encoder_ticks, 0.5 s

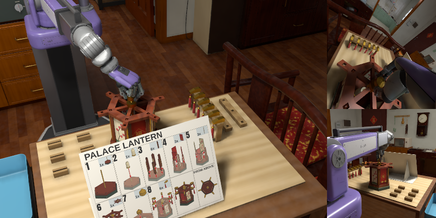R joints -7 94 137 30 -70 -56, 711 178 1041, 2 0 -100, 52 85 1, 23, tips 15 27 122, 24 65 123, 6 65 122, -8 29 64, -17 31 56. Torso joints 703. Base. Camera 1679 -76 1803, -72 28 -64, 37 93 -1
1969,3112,137,2388,1251,1407,23,15,27,122,24,65,123,6,65,122,-8,29,64,-17,31,56,703,0,0,2048

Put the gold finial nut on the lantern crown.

1969,3109,137,2389,1253,1406,8,16,40,119,23,56,121,6,61,121,-9,29,63,-16,31,57,703,0,0,2048
